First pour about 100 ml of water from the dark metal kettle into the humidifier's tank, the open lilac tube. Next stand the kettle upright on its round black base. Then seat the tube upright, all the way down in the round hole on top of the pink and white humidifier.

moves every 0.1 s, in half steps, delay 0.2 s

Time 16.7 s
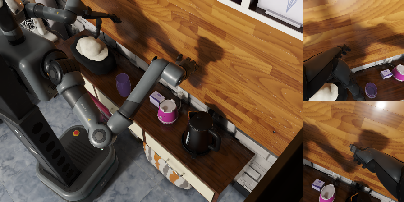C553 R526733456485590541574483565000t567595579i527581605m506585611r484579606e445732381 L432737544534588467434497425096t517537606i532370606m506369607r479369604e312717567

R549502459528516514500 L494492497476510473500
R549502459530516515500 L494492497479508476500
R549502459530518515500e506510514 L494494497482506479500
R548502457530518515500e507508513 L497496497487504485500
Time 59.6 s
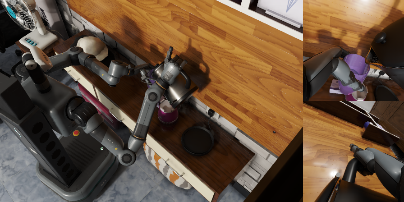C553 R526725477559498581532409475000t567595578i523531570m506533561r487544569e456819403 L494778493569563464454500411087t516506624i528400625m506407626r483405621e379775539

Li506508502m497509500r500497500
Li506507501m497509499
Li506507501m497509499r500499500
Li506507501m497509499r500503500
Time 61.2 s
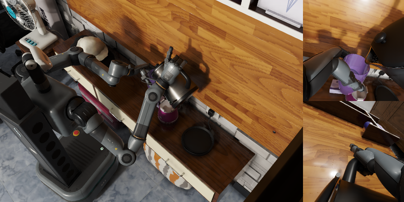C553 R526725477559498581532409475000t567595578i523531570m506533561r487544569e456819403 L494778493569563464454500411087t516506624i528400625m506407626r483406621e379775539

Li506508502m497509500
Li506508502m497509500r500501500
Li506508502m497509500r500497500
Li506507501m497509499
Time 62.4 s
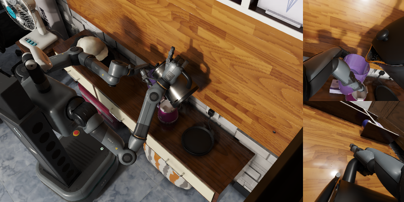C553 R528725477556498583536411473000t567595578i523531570m506533561r487544569e456818404 L494778493569563464454500411087t516506624i528400625m506407626r483405621e379775539

R531492486513490521500 Li506508502m497509500
R534496477516494524500 Li506508502m497509500r500499500
R534506469517500525500e499516518 Li506508502m497509500r500498500
R531512463517504525500e494520520 Li506507501m497509499
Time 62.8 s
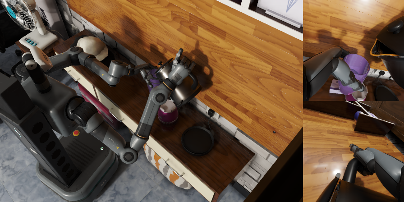C553 R534724475550494586550420466000t568595578i523531570m506533561r487544569e458817405 L494778493569563464454500411087t516506624i528400625m506407626r483407621e379775539

R528516457516508527500e493516513 Li506507501m497509499r500501500
R528516455514510528500e493514507 Li506507501m497509499r500502500
R528518455517510528500i500501496e494512509 Li506508502m497509500
R529522456517510528500e494512511 Li506508502m497509500r500499500
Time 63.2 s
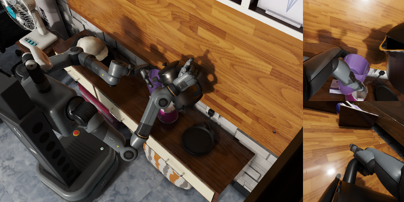C553 R542728466554490583561437453000t568595578i523531570m506534561r487544569e457822411 L494778493569563464454500411087t516506624i528400625m506407626r483406621e379775539

R534530452519510530500e494512511 Li506508502m497509500r500498500
R538540447519508530500e490512507 Li506507501m497509499
R544550445519506530500e489512503 Li506507501m497509499r500501500
R549558445519504527500e487512499 Li506507501m497509499r500502500
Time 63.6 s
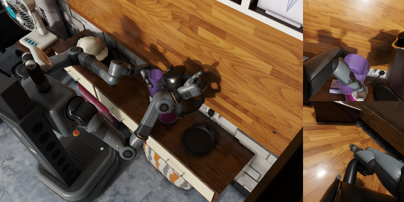C553 R550736455562489578568457440000t568595579i523531570m506534561r487544569e456825415 L494778493569563464454500411087t516506624i528400625m506407626r483405621e379775539

R551562446517504525500e487510496 Li506508502m497509500
R549566447516502524500e489508494 Li506508502m497509500r500499500
R549564447517502523500e490506493 Li506508502m497509500r500498500
R549566447519502524500e494502492 Li506507501m497509499
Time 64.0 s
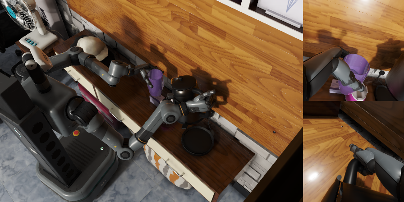C553 R561750443566488575571476434000t568595579i523530570m506534561r487544569e452828416 L494778493569563464454500411087t516506624i528400625m506407626r483407621e379775539

R549566447519500524500e499498490 Li506507501m497509499r500501500
R549564450517500525500e501496490 Li506507501m497509499r500503500
R545562452516502524500e504494490 Li506508502m497509500r500502500
R539562457514502523500e503496492 Li506508502m497509500r500498500
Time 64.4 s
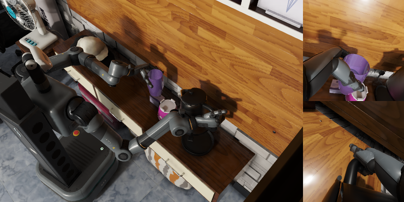C553 R572766432567486573573493432000t568594579i523530570m506534561r487545569e450829415 L494778493569563464454500411087t516506624i528400625m506407626r483406621e379775539

R527564470510502518500m500502496e496500496 Li506508502m497509500
R515562484507500513500e489506500 Li506507501m497509499
R506556494e486510503 Li506507501m497509499r500502500
R500546500e487512504 Li506507501m497509499r500504500
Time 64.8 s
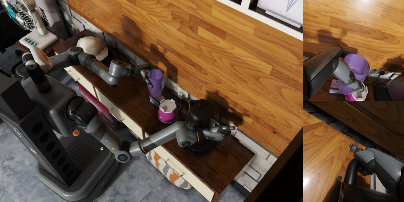C553 R580782423569486571572505431000t569594579i523530570m506534561r487545569e450829413 L494778493569563464454500411087t516506624i528400625m506407626r483405621e379775539

R497528500504502513500e490508504 Li506508502m497509500r500502500
R497516500507502516500e494504503 Li506508502m497509500r500498500
R499500501507500513500 Li506508502m497509500
Li506507501m497509499
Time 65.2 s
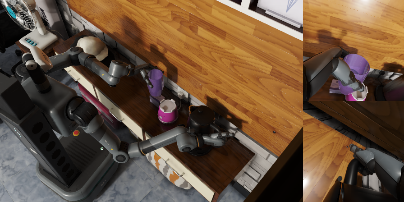C553 R580793423570486570572509431000t569594579i523530570m506534561r487545569e446832413 L494778493569563464454500411087t516506624i528400625m506407626r483407621e379775539

R499490501504500510500 Li506507501m497509499r500501500
Li506507501m497509499r500502500
Lt503479503i506508502m497509500
R497492500 Li506508502m497509500r500499500
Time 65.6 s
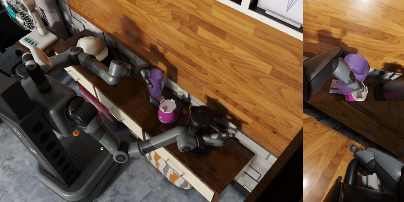C553 R580793423570486570572510431000t569594579i523530570m506534561r487545569e447832414 L494778493569563464454500411087t516506624i528400625m506407626r483406621e379775539

Li506508502m497509500r500498500
R497494500 Li506507501m497509499
R497498503 Li506507501m497509499r500501500
R497506503 Li506508501m497509499r500502500
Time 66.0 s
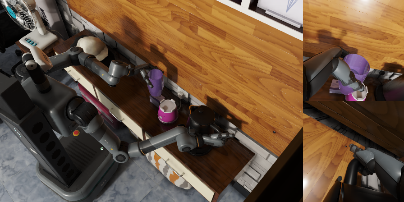C553 R580793423570486570572510431000t569594579i523530570m506534561r487545569e447832414 L494778493569563464454500411086t517506624i528400625m506407626r483406621e379775539

R497518503504500507500 Li506508502m497509500
R497526503 Li506508502m497509500r500499500
R499526504504498507500 Li506508502m497509500r500498500
R499520501504500507500 Lt502480503i506507501m497509499
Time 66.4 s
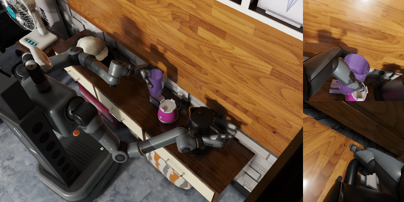C553 R580797423570485570572511431000t569594579i523530570m506534561r487545569e446832414 L494778493569563464454500411087t517506624i528400625m506407626r483407621e379775539

R497516500 Li506507501m497509499r500501500
R499514501 Li506508501m497509499r500502500
R499512501 Li506508502m497509500
R499512501 Li506508502m497509500r500499500
